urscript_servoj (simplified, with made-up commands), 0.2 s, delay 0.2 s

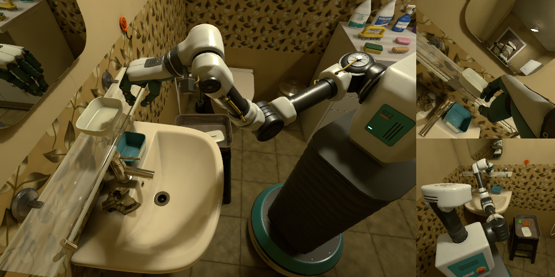R joints 74 6 76 -24 -91 15, 669 -368 1190, 28 -24 -93, 79 -50 36, 13, tips 15 33 124, 23 61 126, 7 61 125, -10 40 66, -21 39 60. Torso joints 289. Base. Camera 751 85 1566, -35 -53 -77, -85 52 3
servoj([1.2909, 0.1026, 1.3254, -0.4138, -1.5916, 0.2579])
rq_move(222)
set_thumb([0.015, 0.033, 0.124])
set_index([0.023, 0.061, 0.126])
set_middle([0.007, 0.061, 0.125])
set_ring([-0.010, 0.040, 0.066])
set_little([-0.021, 0.039, 0.060])
set_torso([0.289])
set_base([0.000, 0.000, 0.0000])

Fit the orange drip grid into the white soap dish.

servoj([1.0248, 0.3275, 1.7600, 0.0145, -1.7847, 0.1086])
rq_move(218)
set_index([0.023, 0.062, 0.126])
set_little([-0.022, 0.040, 0.059])
set_base([0.000, 0.000, -0.0002])
